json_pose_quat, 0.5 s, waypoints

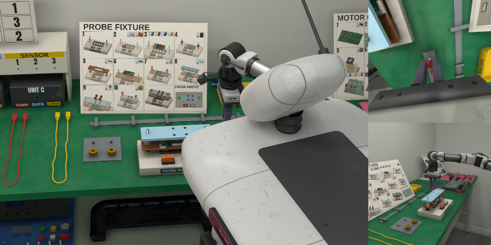R 741 -166 77, 0 0 -100, 97 -26 0, 15. Camera -642 568 1205, 74 -32 -60, -37 -93 3
{"arm": {"position": [0.741, -0.166, 0.077], "rotation": [0.001, -0.792, -0.610, 0.000], "gripper": 0.015}}

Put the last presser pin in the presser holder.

{"arm": {"position": [0.741, -0.166, 0.065], "rotation": [0.000, -0.792, -0.610, -0.001], "gripper": 0.011}}
